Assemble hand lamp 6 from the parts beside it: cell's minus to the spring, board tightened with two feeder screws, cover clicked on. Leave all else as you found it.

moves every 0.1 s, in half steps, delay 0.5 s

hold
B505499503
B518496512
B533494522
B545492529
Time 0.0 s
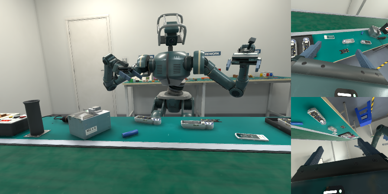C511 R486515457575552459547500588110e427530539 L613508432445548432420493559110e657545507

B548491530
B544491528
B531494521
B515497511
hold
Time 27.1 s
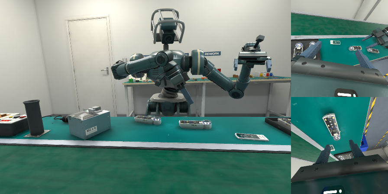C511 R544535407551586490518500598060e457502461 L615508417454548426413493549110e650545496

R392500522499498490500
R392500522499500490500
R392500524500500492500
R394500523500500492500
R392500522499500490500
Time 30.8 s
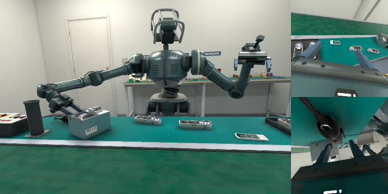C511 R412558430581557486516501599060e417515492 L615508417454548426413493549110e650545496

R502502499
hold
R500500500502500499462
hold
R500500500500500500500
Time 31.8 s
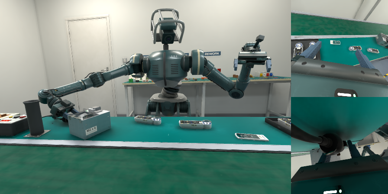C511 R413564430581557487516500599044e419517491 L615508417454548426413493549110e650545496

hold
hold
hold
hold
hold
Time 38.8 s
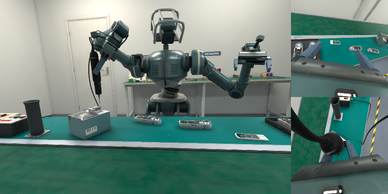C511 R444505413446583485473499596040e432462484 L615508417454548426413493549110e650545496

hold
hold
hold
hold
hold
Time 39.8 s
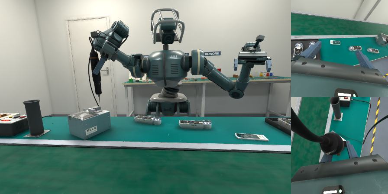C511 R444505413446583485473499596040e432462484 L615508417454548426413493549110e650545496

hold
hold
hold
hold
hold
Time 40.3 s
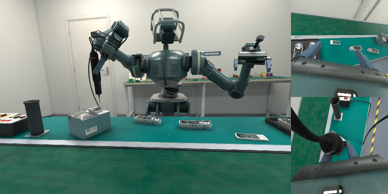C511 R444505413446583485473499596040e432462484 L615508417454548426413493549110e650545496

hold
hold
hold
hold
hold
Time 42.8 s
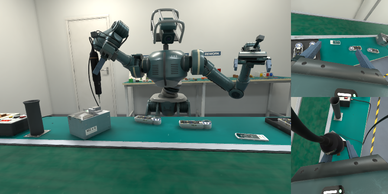C511 R444505413446583485473499596040e432462484 L615508417454548426413493549110e650545496

hold
hold
hold
hold
hold
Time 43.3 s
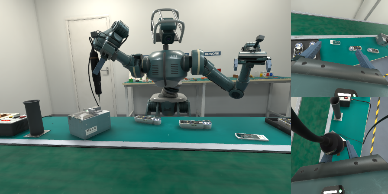C511 R444505413446583485473499596040e432462484 L615508417454548426413493549110e650545496

hold
hold
hold
hold
hold
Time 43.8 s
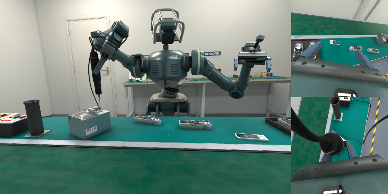C511 R444505413446583485473499596040e432462484 L615508417454548426413493549110e650545496

hold
hold
hold
hold
hold
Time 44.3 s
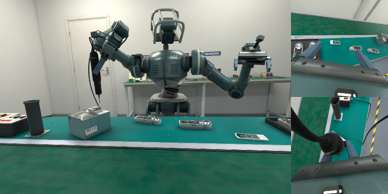C511 R444505413446583485473499596040e432462484 L615508417454548426413493549110e650545496

hold
hold
hold
hold
hold
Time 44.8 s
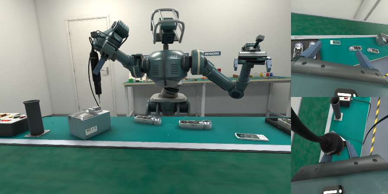C511 R444505413446583485473499596040e432462484 L615508417454548426413493549110e650545496

hold
hold
hold
hold
hold
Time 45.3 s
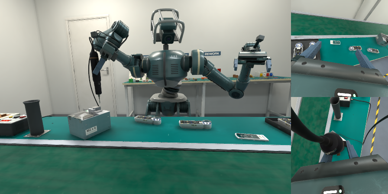C511 R444505413446583485473499596040e432462484 L615508417454548426413493549110e650545496

hold
hold
hold
hold
hold
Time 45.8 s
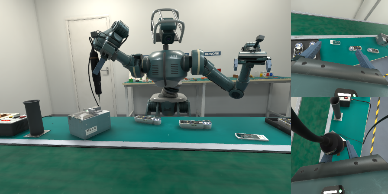C511 R444505413446583485473499596040e432462484 L615508417454548426413493549110e650545496

hold
R501504498499500502500
R502510493
R503518495501500502500
R501520498
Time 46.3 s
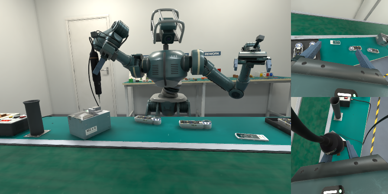C511 R444505413446583485473499596040e432462484 L615508417454548426413493549110e650545496

R500520500
R500518500
R501514502
R502508501
hold
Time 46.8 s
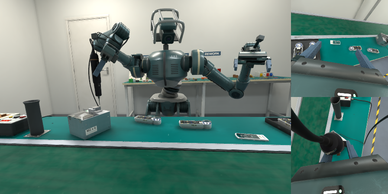C511 R445508412445582485473499596040e433463482 L615508417454548426413493549110e650545496

hold
hold
hold
hold
hold
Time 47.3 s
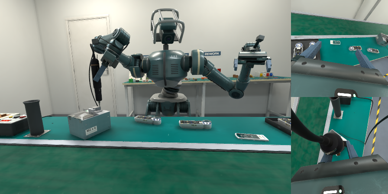C511 R445513412445582485473499596040e432465482 L615508417454548426413493549110e650545496

hold
hold
R500498500
hold
hold
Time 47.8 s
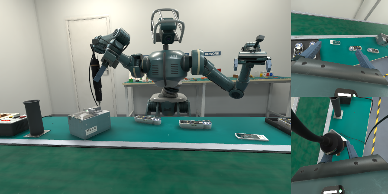C511 R445512412445582485473499596040e432465482 L615508417454548426413493549110e650545496

hold
hold
hold
hold
hold
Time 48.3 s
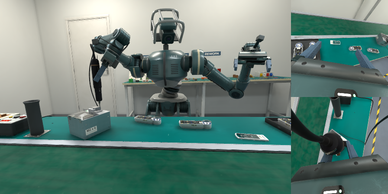C511 R445512412445582485473499596040e432465482 L615508417454548426413493549110e650545496

hold
hold
hold
hold
hold
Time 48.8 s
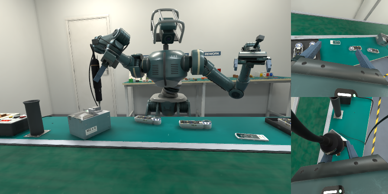C511 R445513412445582485473499596040e432465482 L615508417454548426413493549110e650545496

hold
hold
hold
hold
hold
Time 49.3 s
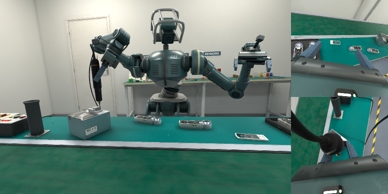C511 R445513412445582485473499596040e432465482 L615508417454548426413493549110e650545496

hold
hold
hold
hold
hold
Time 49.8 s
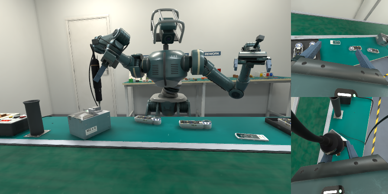C511 R445513412445582485473499596040e432465482 L615508417454548426413493549110e650545496

hold
hold
hold
hold
hold
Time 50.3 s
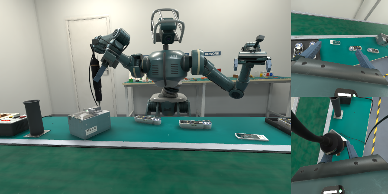C511 R445513412445582485473499596040e432465482 L615508417454548426413493549110e650545496

hold
hold
hold
hold
hold
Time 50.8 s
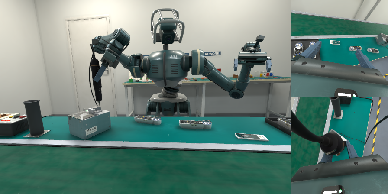C511 R445513412445582485473499596040e432465482 L615508417454548426413493549110e650545496

R501500502
R501502502
R500504500
R502502499
R502502501
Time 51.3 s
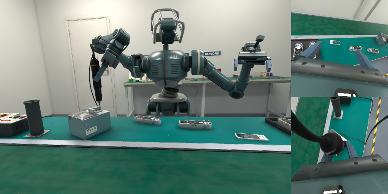C511 R445513412445582485473499596040e432465482 L615508417454548426413493549110e650545496

R501502502
R500502500
hold
hold
hold
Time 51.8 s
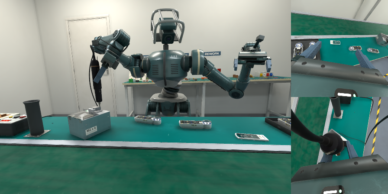C511 R445514412445582485473499596040e432465482 L615508417454548426413493549110e650545496

hold
hold
hold
hold
R499500502
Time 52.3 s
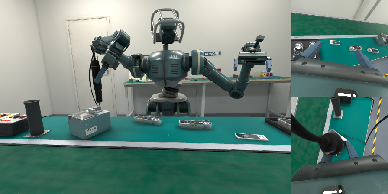C511 R445514412445582485473500596040e432465482 L615508417454548426413493549110e650545496

hold
R500500500
hold
hold
hold
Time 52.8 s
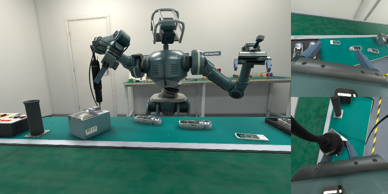C511 R445514412445582485473500596040e431466482 L615508417454548426413493549110e650545496

hold
hold
hold
hold
hold
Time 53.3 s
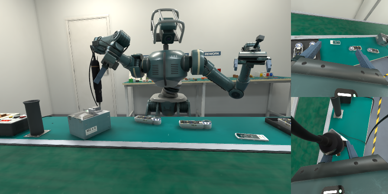C511 R445514412445582485473500596040e432466482 L615508417454548426413493549110e650545496

hold
hold
hold
hold
R501498502
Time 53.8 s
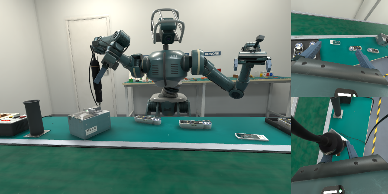C511 R445514412445582485473500596040e432466482 L615508417454548426413493549110e650545496

hold
hold
R500488500
R502476499
R506454500
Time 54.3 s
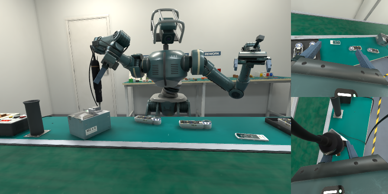C511 R445514412445582485473500596040e432466482 L615508417454548426413493549110e650545496

R512438499500498500500
R544452494500484500500
R584482487501466502500
R607502483501458502500
R609510482500458500500
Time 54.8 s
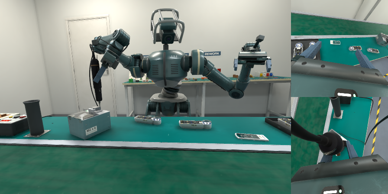C511 R445511412445582485473499596040e432464482 L615508417454548426413493549110e650545496

R608512485500458500500
R610512484500458500500e541496476
R612512483499458498500e545496475
R612512483499458498500e547500474
R611512482500460500500
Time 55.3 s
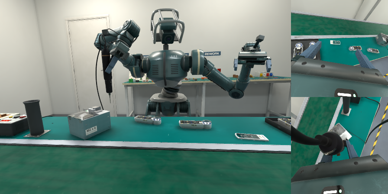C511 R463505409450582473451499587040e440461478 L615508417454548426413493549110e650545496

R609512482498460501500
R612510483498458499500
R610510484500458500500
R609512482500458500500
R609512482500458500500
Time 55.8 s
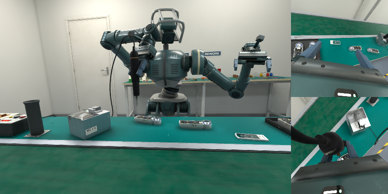C511 R494509405465583456421499561040e452461471 L615508417454548426413493549110e650545496

R610510484500460500500
R612510483499460498500
R602518486499462498500
R588524488499466498500
R558526492498478501500
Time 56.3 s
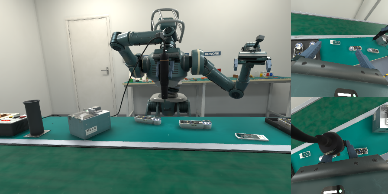C511 R524513400485583446403499526040e468465465 L615508417454549426413493549110e650545496

R522526496498490501500
R500518500
R496506501
hold
hold
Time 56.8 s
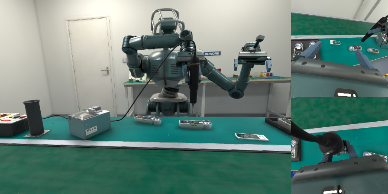C511 R551518396504583444400499492040e482472461 L615508417454549426413493549110e650545496

hold
hold
hold
hold
hold
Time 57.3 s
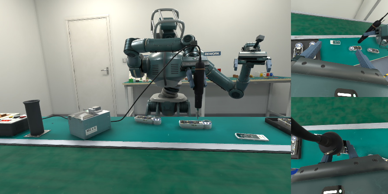C511 R552522396505583444401499490040e482473461 L615508417454548426413493549110e650545496

R500496500
hold
hold
hold
hold
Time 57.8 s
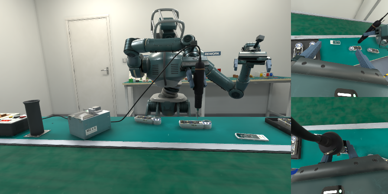C511 R552522396505583444401499490040e482473461 L615508417454548426413493549110e650545496

hold
hold
hold
hold
hold
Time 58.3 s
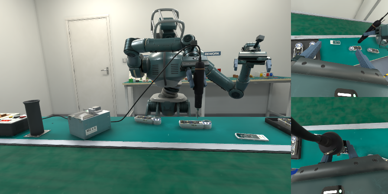C511 R552521396505583444401499490040e482473461 L615508417454548426413493549110e650545496

hold
hold
hold
hold
hold
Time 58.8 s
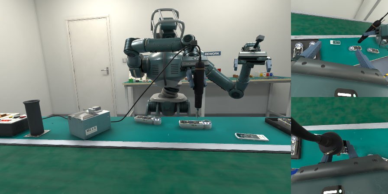C511 R552521396505583444401499490040e482473461 L615508417454548426413493549110e650545496

hold
hold
hold
hold
hold
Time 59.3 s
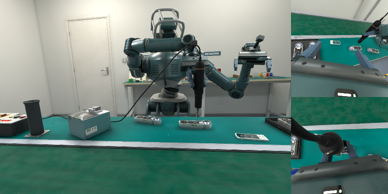C511 R552521396505583444401499490040e482473461 L615508417454548426413493549110e650545496

hold
hold
hold
hold
hold
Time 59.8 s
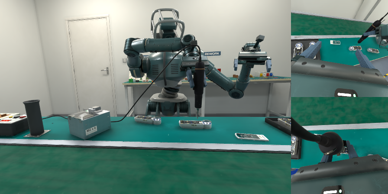C511 R552521396505583444401499490040e482473461 L615508417454548426413493549110e650545496

hold
hold
hold
hold
hold
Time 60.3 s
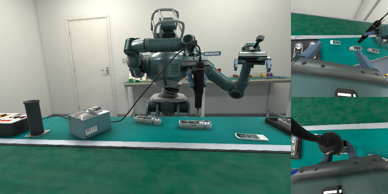C511 R552521396505583444401499490040e482473461 L615508417454548426413493549110e650545496

hold
hold
hold
hold
hold
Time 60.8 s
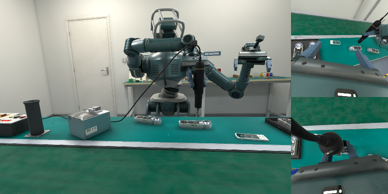C511 R552521396505583444401499490040e482473461 L615508417454548426413493549110e650545496

hold
hold
hold
hold
hold
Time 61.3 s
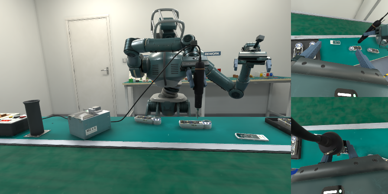C511 R552521396505583444401499490040e482473461 L615508417454548426413493549110e650545496

hold
hold
hold
hold
hold
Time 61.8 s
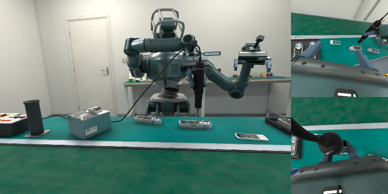C511 R552521396505583444401499490040e482473461 L615508417454548426413493549110e650545496

hold
hold
hold
hold
hold
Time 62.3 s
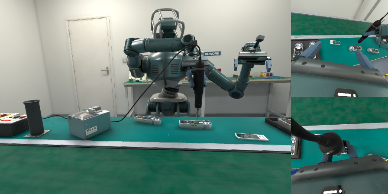C511 R552521396505583444401499490040e482473461 L615508417454548426413493549110e650545496

hold
hold
hold
hold
hold
